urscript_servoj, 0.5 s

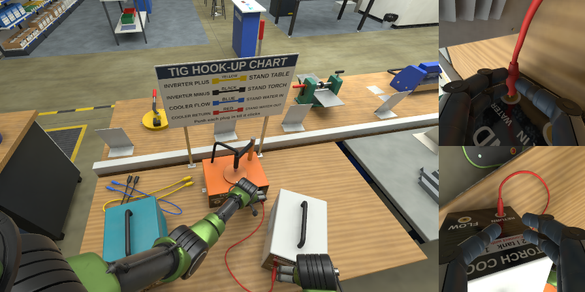R joints -11 -33 139 -22 -105 -79, 268 -186 205, 13 32 -94, 5 94 33, 26, tips 0 -22 145, 12 21 146, -12 21 146. L joints -28 24 52 -4 -67 -33, 610 -106 67, 43 -58 -69, -23 67 -71, 7, tips 0 12 144, 12 -12 145, -12 -11 146. Torso joints 834. Base. Camera 108 12 979, 66 11 -74, 17 -99 0
servoj([-0.1906, -0.5786, 2.4260, -0.3917, -1.8299, -1.3795]) # right
rq_move(202) # right
set_thumb([0.000, -0.022, 0.145]) # right
set_index([0.012, 0.021, 0.146]) # right
set_middle([-0.012, 0.021, 0.146]) # right
servoj([-0.4943, 0.4235, 0.9082, -0.0764, -1.1660, -0.5719]) # left
rq_move(241) # left
set_thumb([0.000, 0.012, 0.144]) # left
set_index([0.012, -0.012, 0.145]) # left
set_middle([-0.012, -0.011, 0.146]) # left
set_torso([0.834])
set_base([0.000, 0.000, 0.0000])

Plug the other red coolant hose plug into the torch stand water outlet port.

servoj([-0.1909, -0.5730, 2.4227, -0.3922, -1.8335, -1.3807]) # right
servoj([-0.4724, 0.4710, 0.8302, -0.0739, -1.1322, -0.5894]) # left
rq_move(255) # left
set_thumb([0.000, -0.017, 0.126]) # left
set_index([0.012, 0.012, 0.132]) # left
set_middle([-0.012, 0.015, 0.131]) # left
set_base([0.000, 0.000, 0.0001])
